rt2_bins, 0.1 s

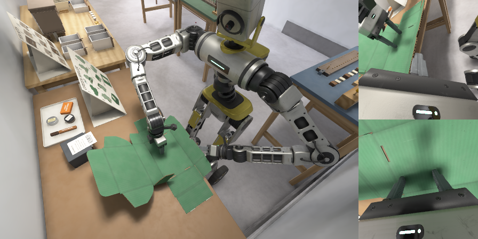R 413 -25 15, 0 0 -100, 11 99 0, 71. L 262 111 29, 40 -80 -45, -70 5 -71, 0. Base. Camera 622 378 806, -40 -47 -79, -79 62 3

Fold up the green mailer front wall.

0 128 128 128 128 128 128 90 131 127 131 134 128 124 255 128 128 128
